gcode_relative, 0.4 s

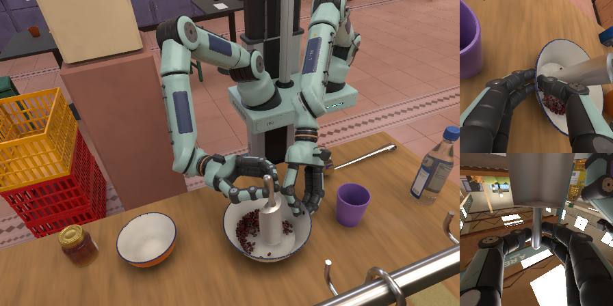R 708 -435 190, 85 49 21, -50 86 2, 14, tips 0 -19 176, 15 17 178, -15 19 178. L 701 -335 55, 60 -38 -70, 3 -87 50, 0, tips 0 10 176, 15 -8 177, -15 -9 177. Camera 1137 -629 683, -74 20 -64, 33 94 -9

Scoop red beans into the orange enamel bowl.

T1 G91 G1 X-30.3 Y-20.0 Z0.5 A-0.3 B0.5 C-0.1 S0.1
T2 G91 G1 X0.0 Y0.1 Z0.0 A0.0 B0.0 C0.0 S0.4
